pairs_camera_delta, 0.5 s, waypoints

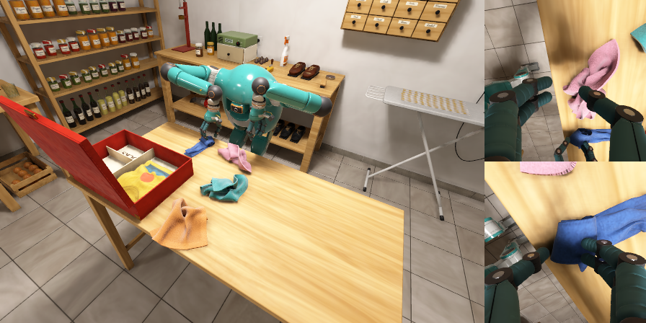R -170 -138 1226, -16 82 54, -78 23 -58, 42, tips 0 -30 145, 12 29 146, -12 29 146. L 62 -124 1070, -5 77 64, -65 46 -61, 35, tips 0 27 145, 12 -25 147, -12 -26 147. Base. Camera 714, 5 -78 -63

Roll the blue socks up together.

R: position x=-1 y=+13 z=+11 rotation rx=+0.0 ry=-0.3 rz=+0.3 grip=+1 thumb thumb_x=+0 thumb_y=+0 thumb_z=+0 index index_x=+0 index_y=+0 index_z=+0 middle middle_x=+0 middle_y=+0 middle_z=+0 | L: position x=+0 y=+0 z=+0 grip=-1 thumb thumb_x=+0 thumb_y=+0 thumb_z=+0 index index_x=+0 index_y=+0 index_z=+0 middle middle_x=+0 middle_y=+0 middle_z=+0 | base forward=+0 left=+0 turn_left=+0.0
